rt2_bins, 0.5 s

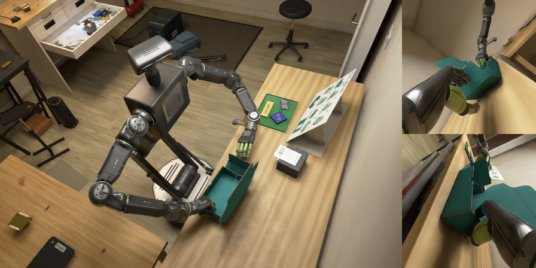R 444 -312 892, 54 7 -84, 21 96 21, 2, tips 10 30 123, 24 46 124, 7 49 126, -10 43 55, -22 41 50. L 462 2 929, 26 -69 -68, 9 71 -69, 60, tips 15 -9 124, 21 -84 125, 4 -85 125, -12 -85 122, -27 -87 110. Base. Camera 751 -705 2138, -36 49 -79, 87 47 -11

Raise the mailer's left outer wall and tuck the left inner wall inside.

0 128 128 128 128 128 128 255 128 128 128 128 128 128 128 128 128 128 128 128 128 128 128 120 62 134 147 127 128 95 128 128 128 128 128 128 128 128 128 128 128 128 128 128 128 128 128 128
